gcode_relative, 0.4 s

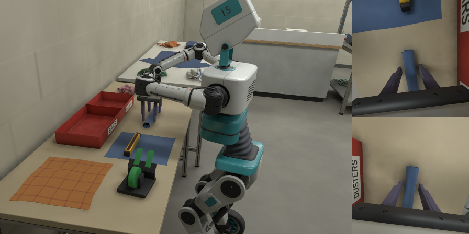R 519 -149 28, 0 0 -100, -97 -26 0, 54. L 483 -14 28, 0 0 -100, 97 25 0, 56. Base. Camera -272 1360 770, 36 -84 -42, -91 -41 5

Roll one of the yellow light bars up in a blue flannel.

T1 G91 G1 X0.0 Y0.0 Z0.0 A0.0 B0.0 C0.0 S52.9
T2 G91 G1 X0.0 Y0.0 Z0.1 A0.4 B0.2 C0.0 S49.4
